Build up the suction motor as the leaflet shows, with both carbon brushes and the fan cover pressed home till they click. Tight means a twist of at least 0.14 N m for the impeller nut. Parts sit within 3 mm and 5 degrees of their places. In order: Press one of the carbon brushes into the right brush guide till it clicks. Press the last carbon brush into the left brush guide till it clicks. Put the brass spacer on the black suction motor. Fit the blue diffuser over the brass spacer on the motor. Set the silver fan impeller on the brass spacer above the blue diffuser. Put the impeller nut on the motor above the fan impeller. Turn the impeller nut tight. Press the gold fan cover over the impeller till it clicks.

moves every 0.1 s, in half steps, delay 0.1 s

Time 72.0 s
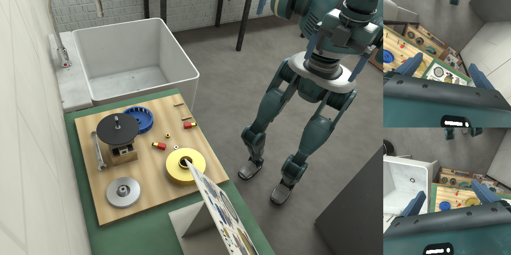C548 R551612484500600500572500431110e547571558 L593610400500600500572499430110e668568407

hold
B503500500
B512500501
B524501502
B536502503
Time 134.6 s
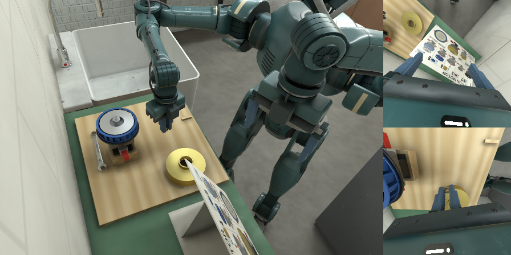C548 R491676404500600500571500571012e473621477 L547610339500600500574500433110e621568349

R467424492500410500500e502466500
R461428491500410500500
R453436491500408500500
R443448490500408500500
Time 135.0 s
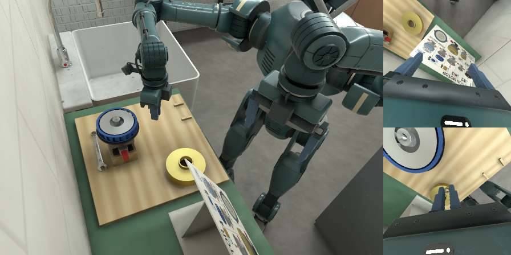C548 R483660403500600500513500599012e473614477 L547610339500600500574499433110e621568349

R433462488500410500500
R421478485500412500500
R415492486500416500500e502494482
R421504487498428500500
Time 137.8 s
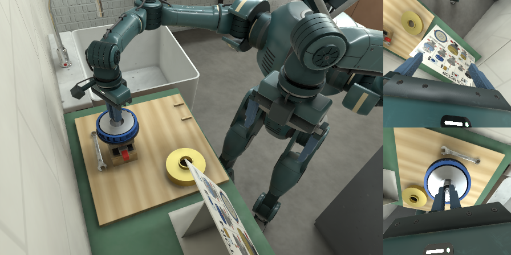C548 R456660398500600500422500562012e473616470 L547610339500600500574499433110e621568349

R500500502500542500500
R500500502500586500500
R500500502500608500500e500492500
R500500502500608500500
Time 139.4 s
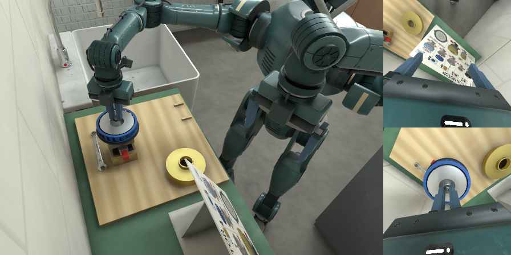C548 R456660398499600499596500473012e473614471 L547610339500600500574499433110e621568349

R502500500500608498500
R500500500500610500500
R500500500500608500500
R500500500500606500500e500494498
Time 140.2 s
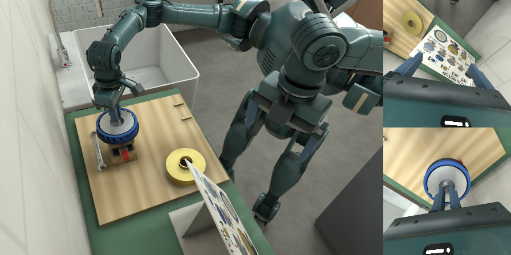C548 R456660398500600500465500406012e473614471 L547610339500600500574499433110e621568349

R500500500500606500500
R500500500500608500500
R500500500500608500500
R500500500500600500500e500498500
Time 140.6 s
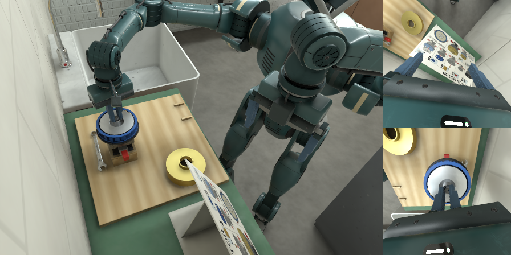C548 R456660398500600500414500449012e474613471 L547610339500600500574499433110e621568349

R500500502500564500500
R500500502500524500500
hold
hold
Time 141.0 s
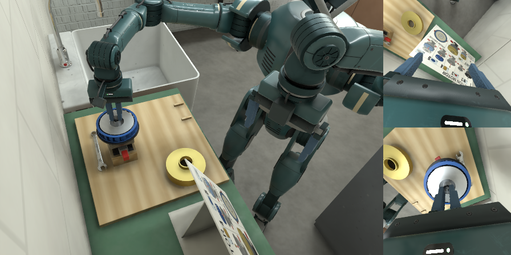C548 R456660398500600500401500486012e474613471 L547610339500600500574499433110e621568349

R500500500500500498510
R500500500500500498509
R500500500500500500500
hold
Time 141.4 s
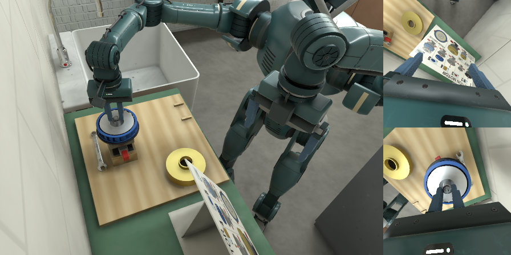C548 R456660398500600500401500486021e474613471 L547610339500600500574499433110e621568349

R500500500500492500500
R500500500500454500500
R500500502500414500500e500498500
R500500502500394500500
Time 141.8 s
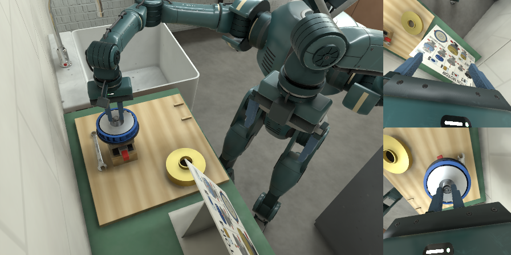C548 R456660398500600500406500465021e474613471 L547610339500600500574499433110e621568349

R500500502500390500500
R500502500500388500500
R500502500500388500500e500502500
R500500500500388500500
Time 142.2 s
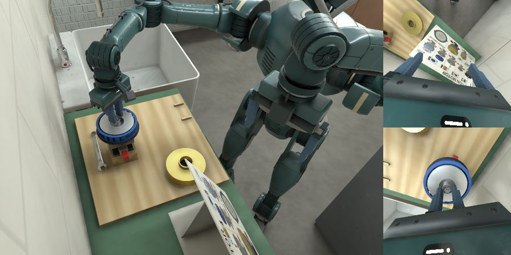C548 R456661398500600500460500408021e473614471 L547610339500600500574499433110e621568349

R500498500500390500500
R500500502500388500500e500500502
R500500502500390500500
R500500500500390500500
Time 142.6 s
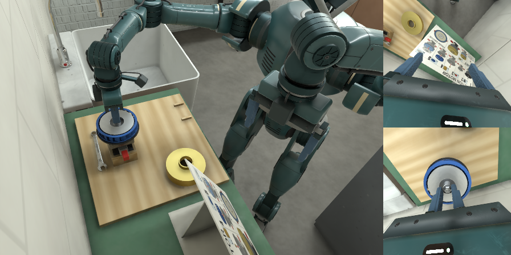C548 R456660398500600500539500408021e473614471 L547609339500600500574499433110e621568349

R500500500500390500500e500500500
R500500500500390500500
R500500500500388500500
R500502500500388500500
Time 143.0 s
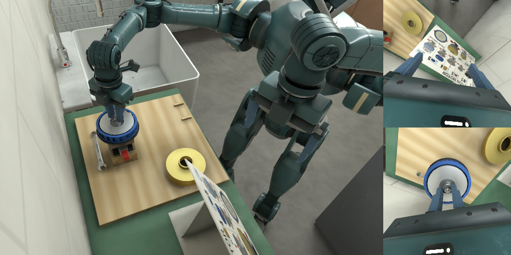C548 R456660398499600500593501464021e473614471 L547610339500600500574499433110e621568349

R500500500500390500500e500500500
R500500500500390500500
R500498500500390500500
R500500500500388500500e500498500
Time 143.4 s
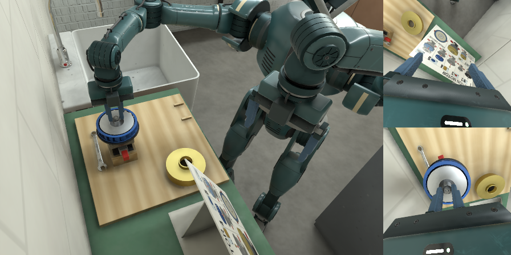C548 R456660398500600500591501542021e473615471 L547610339500600500574499433110e621568349

R498500500500390500500
R500500500500390500500
R500500500500388500500
R500500500498388500500e500496500
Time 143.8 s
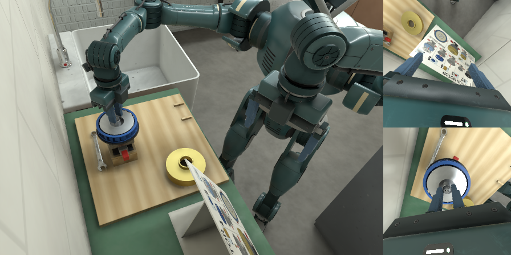C548 R456660398500600500533500594021e473615471 L547610339500600499574499433110e621567349

R500500500498388500500
R500500500500390502500
R500500500500396500500
R500500500500434500500
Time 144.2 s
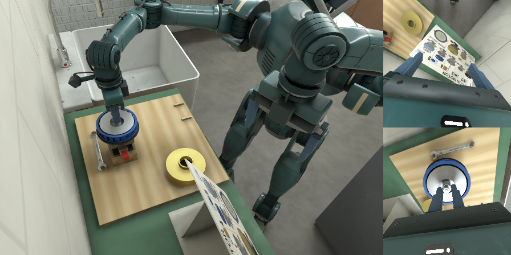C548 R456660398500600500455500589021e473615471 L547610339500600500574500433110e621568349

R500500500500474500500
hold
R500500500500500500500
R500500500500500500479
hold
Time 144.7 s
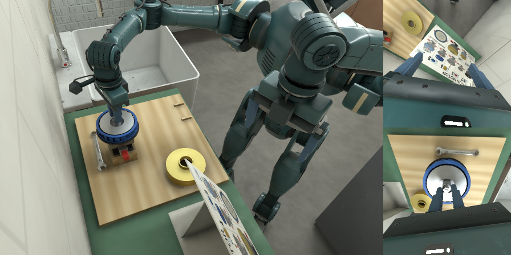C548 R456660398500600500438500578021e473616471 L547610339500600500574499433110e621568349

hold
hold
R498500501500508500500
R498500501500546500500
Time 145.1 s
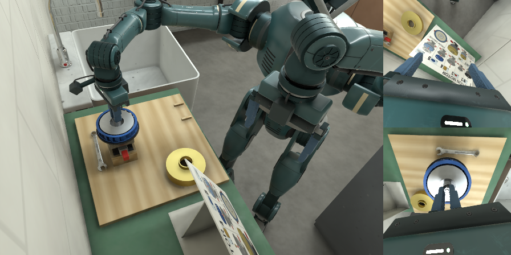C548 R456660398500600500438500578012e473616471 L547610339500600500574499433110e621568349

R498500501500586500500e500492500
R498500501500608500500
R498500501502612500500
R498500501502612500500
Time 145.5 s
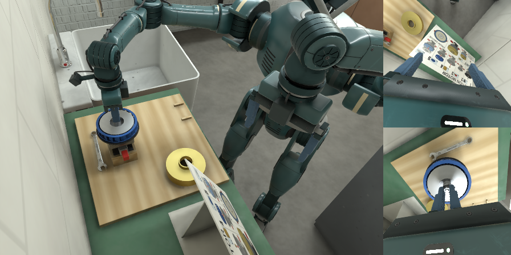C548 R456660398500600499484501599012e473615471 L547610339500600500574500433110e621568349

R498500501502614500500e500494498
R497500503502614500500
R499500504502614500500
R499500504502612500500
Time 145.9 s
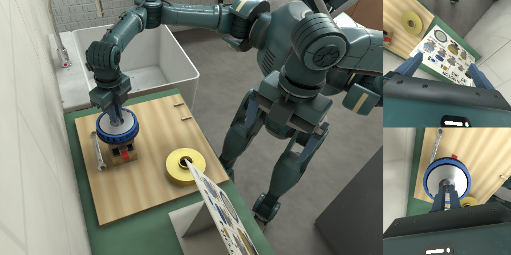C548 R456661398500600499560501580012e473615471 L547610339500600500574500433110e621568349

R499500504502612500500e500496500
R499500504502614499500
R499500504502612499500
R500500502502612499500e501496502
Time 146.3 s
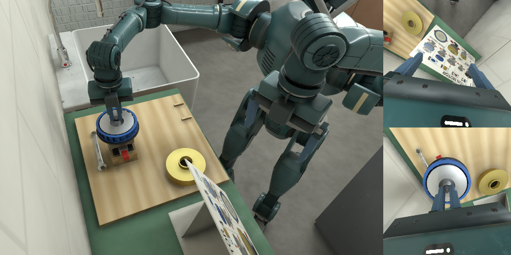C548 R456661398500600499599500512012e473615471 L547610339500600500574499433110e621568349

R500500502502612499500
R500500502502614499500
R501500502502614499500
R501500502502612500500e501496504
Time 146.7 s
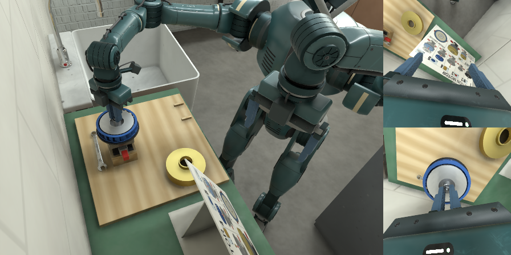C548 R456661398500600500578500437012e473614471 L547610339500600500574499433110e621568349

R501500502500612500500
R501500502500612500500
R501500502502612499500e501494502
R501500502500612498500
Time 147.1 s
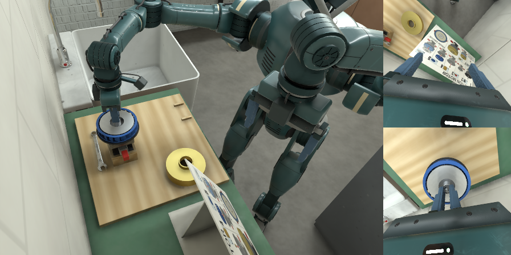C548 R456661398500600499508499400012e473614471 L547610339500600500574499433110e621568349

R501500502500612498500
R500500502502614499500
R500500502502612499500e501494502
R500500502502610500500
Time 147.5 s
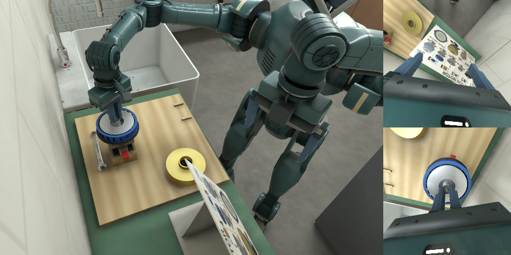C548 R456661398501600499426500433012e473613471 L547610339500600500574499433110e621568349

R500500502502604500500
R500500502500568500500
R500500500500526500500
hold
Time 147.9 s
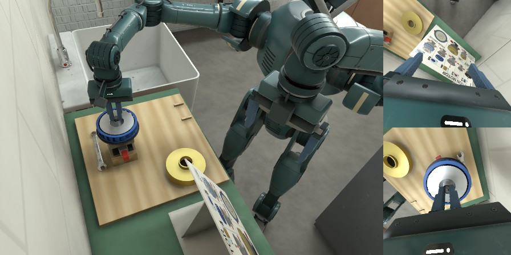C548 R456661398500600499401500484012e473613471 L547610339500600500574499433110e621568349

hold
R500500502500500500510
R500500502500500500509
hold
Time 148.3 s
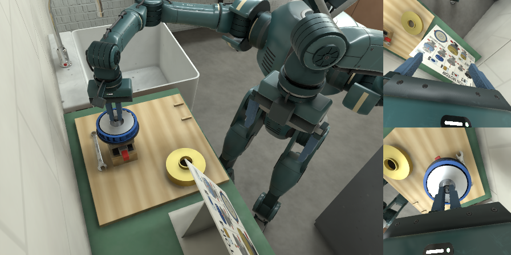C548 R456661398500600499401500486019e473613471 L547610339500600500574499433110e621568349

hold
R500500498500492500500
R500500498500454500500e501494496
R500500500500414500500
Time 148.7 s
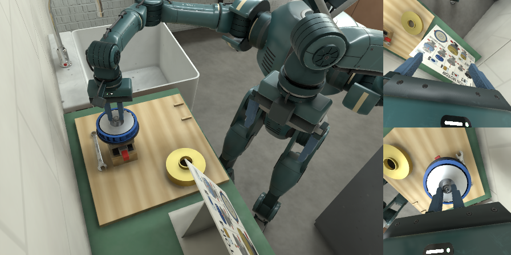C548 R456661398500600499401500484021e473613471 L547610339500600500574499433110e621568349

R500500500500394502500
R500500500500390502500
R500500500500390500500e500502500
R498500500500390500500
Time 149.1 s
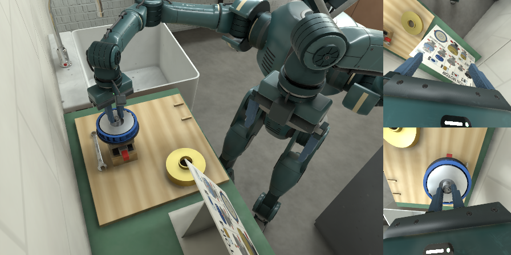C548 R456661398500600499435499424021e473614471 L547610339500600500574499433110e621568349

R498498500498390501500
R500500500500388502500e500498500
R500500500500390500500
R500500498500390500500
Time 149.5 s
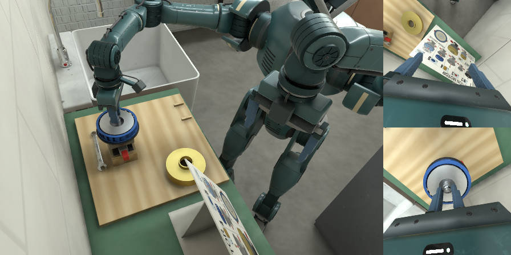C548 R456661398500600499509499400021e473614472 L547610339500600500574499433110e621568349

R500500500500390500500
R500500500500390502500e500502502
R500500500500388502500
R500500500500390500500
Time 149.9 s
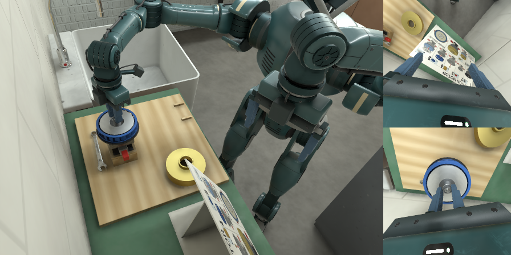C548 R456661398500600499578499437021e473614471 L547610339500600500574499433110e621568349

R500502500500388500500e501500504
R500500500498388500500
R502498500498390500500
R500500500500388502500
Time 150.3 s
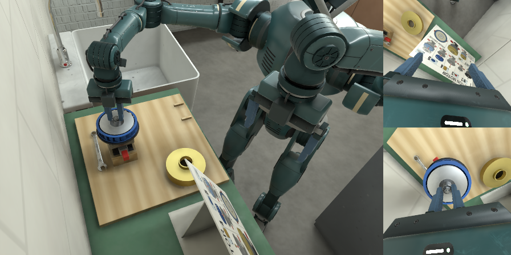C548 R456661398500600499599500513021e473615471 L547610339500600500574499433110e621568349

R500502500500390502500e500496498
R500500500500388502500
R500498500500390502500
R500500500500390500500
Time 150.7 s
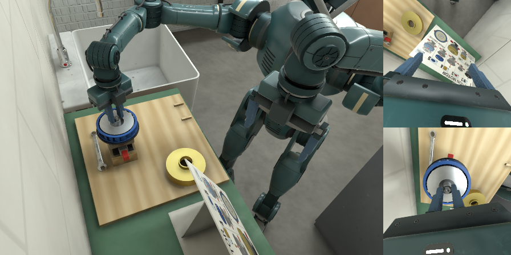C548 R456661398501600499559501580021e473615471 L547610339500600500574499433110e621568349

R500502500500390500500
R500500500498388500500e500496500
R500500500498386501500
R500498500498396501500
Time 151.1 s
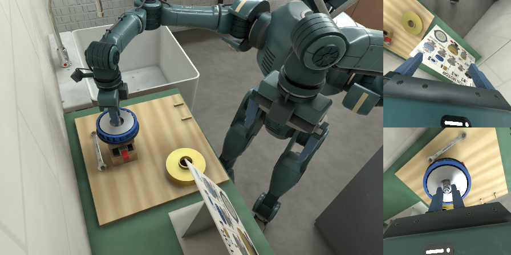C548 R456661398501600499483501599021e473616471 L547610339500600500574499433110e621568349

R502500500500434500500
R500500500500476500500
hold
hold
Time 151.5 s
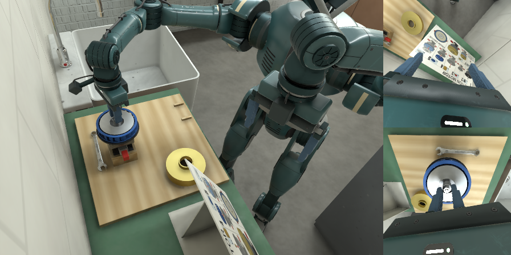C548 R456661398501600499438501579021e473616471 L547610339500600500574499433110e621568349

R500500500500500500479
hold
hold
hold
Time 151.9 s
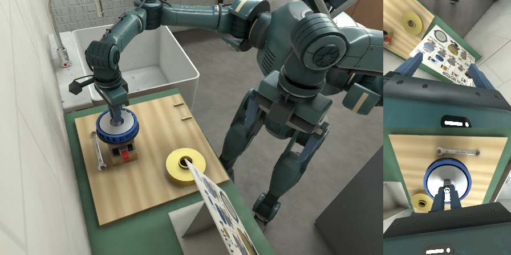C548 R456661398501600499438501578012e473616471 L547610339500600500574499433110e621568349

R500500502500508500500
R500500502500546500500
R500500502502586500500e500496500
R500500502502606499500
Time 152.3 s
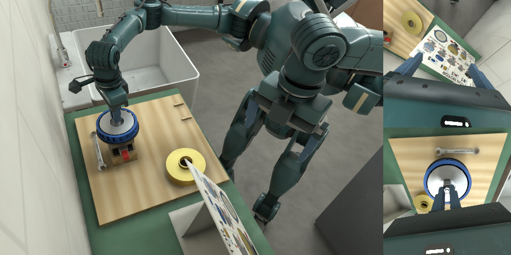C548 R456661398501600499449501586012e473616471 L547610339500600500574500433110e621568349

R500500502502610499500
R500500502502612499500e500496498
R500500502502612499500
R500500502502612499500
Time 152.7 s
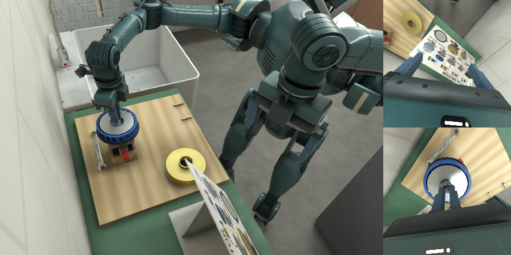C548 R456661398501600499524501597012e473615471 L547610339500600500574499433110e621568349

R500500502502612499500e500498500
R500500502502612499500
R500500502502610499500
R500500502502610499500e500494498
